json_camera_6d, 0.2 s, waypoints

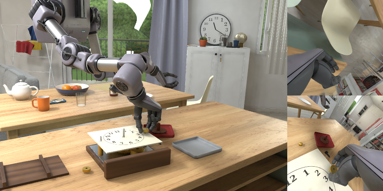R 6 118 1037, -2 97 24, 70 -16 70, 27, tips 15 26 124, 22 68 125, 5 67 125, -11 40 66, -27 38 60. L 190 -97 1728, 96 -8 25, -1 -97 -24, 17, tips 15 -31 124, 22 -62 125, 5 -63 125, -12 -63 121, -32 -64 109. Base. Camera 1301, 2 -97 -23
{"right": {"position": [0.006, 0.118, 1.037], "rotation": [-0.714, -0.180, 0.677, 0.700, -0.156, 0.697], "gripper": 0.027, "thumb": [0.015, 0.026, 0.124], "index": [0.022, 0.068, 0.125], "middle": [0.005, 0.067, 0.125], "ring": [-0.011, 0.040, 0.066], "little": [-0.027, 0.038, 0.060]}, "left": {"position": [0.190, -0.097, 1.728], "rotation": [-0.265, -0.228, 0.937, -0.013, -0.971, -0.240], "gripper": 0.017, "thumb": [0.015, -0.031, 0.124], "index": [0.022, -0.062, 0.125], "middle": [0.005, -0.063, 0.125], "ring": [-0.012, -0.063, 0.121], "little": [-0.032, -0.064, 0.109]}, "base": [0.000, 0.000, 0.000]}

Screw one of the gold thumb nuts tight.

{"right": {"position": [0.006, 0.118, 1.037], "rotation": [-0.695, -0.184, 0.695, 0.719, -0.151, 0.679], "gripper": 0.019, "thumb": [0.015, 0.029, 0.124], "index": [0.022, 0.065, 0.125], "middle": [0.005, 0.063, 0.125], "ring": [-0.011, 0.040, 0.066], "little": [-0.027, 0.038, 0.059]}, "left": {"position": [0.190, -0.097, 1.728], "rotation": [-0.265, -0.228, 0.937, -0.013, -0.971, -0.241], "gripper": 0.016, "thumb": [0.015, -0.031, 0.124], "index": [0.021, -0.062, 0.125], "middle": [0.005, -0.064, 0.125], "ring": [-0.012, -0.063, 0.121], "little": [-0.032, -0.063, 0.109]}, "base": [0.000, 0.000, 0.000]}
